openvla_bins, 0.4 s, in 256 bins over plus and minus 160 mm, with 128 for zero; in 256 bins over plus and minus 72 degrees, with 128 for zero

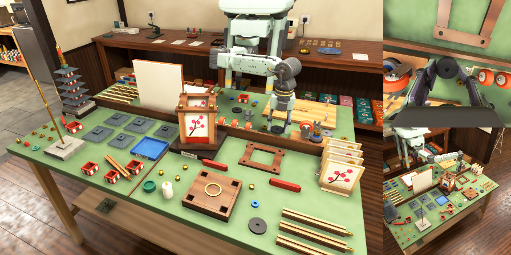R 350 -3 984, 5 83 56, -96 -11 25, 50. Base. Camera 642, -5 -83 -56

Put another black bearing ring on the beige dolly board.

149 65 128 128 128 128 90 128 128 128
